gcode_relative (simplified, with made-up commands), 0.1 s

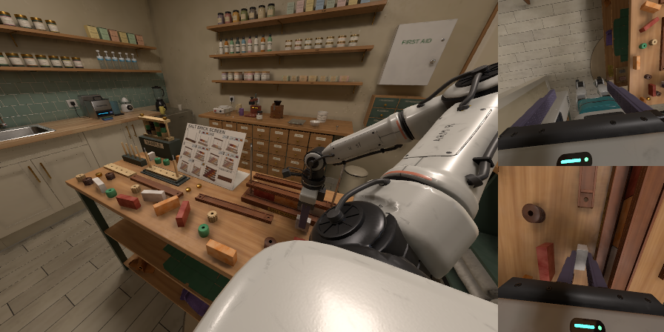R 133 -564 48, 0 0 -100, 0 -100 0, 24. L 363 84 492, 0 0 -100, 0 -100 0, 128. Base. Head -63 29. Camera 112 -82 522, 40 -78 -48, -89 -45 0

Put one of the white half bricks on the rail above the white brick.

T1 G91 G1 X-0.7 Y-0.1 Z20.1 A0.0 B0.0 C-0.8 S0.8
